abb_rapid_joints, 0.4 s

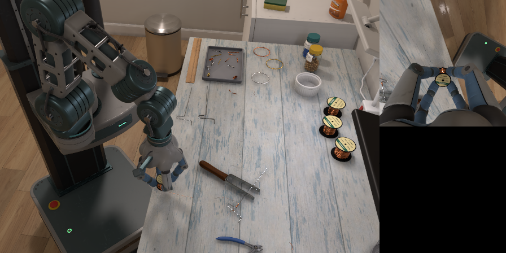R joints 24 -52 1 133 0 45 -131, 452 62 58, 0 0 -100, -94 35 0, 30, tips 0 -23 157, 24 0 158, 0 25 158, -24 0 157. Torso joints 472. Camera 980 -258 869, -56 44 -71, 61 79 1
MoveAbsJ [23.9,-52.2,1.4,133.3,-0.1,45.0,-131.1], vmax, fine, tool0;
g_MoveTo 29.7;
Set_thumb [0.0,-23.4,157.1];
Set_index [24.3,0.0,157.6];
Set_middle [0.0,25.3,157.6];
Set_ring [-24.4,0.0,157.3];
Set_torso [472.0];

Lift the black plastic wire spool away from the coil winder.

MoveAbsJ [23.3,-51.7,1.8,133.7,0.0,44.2,-128.1], vmax, fine, tool0;
g_MoveTo 15.2;
Set_thumb [0.0,-18.8,155.2];
Set_index [16.4,0.0,154.7];
Set_middle [0.0,16.7,153.9];
Set_ring [-15.9,0.0,153.7];
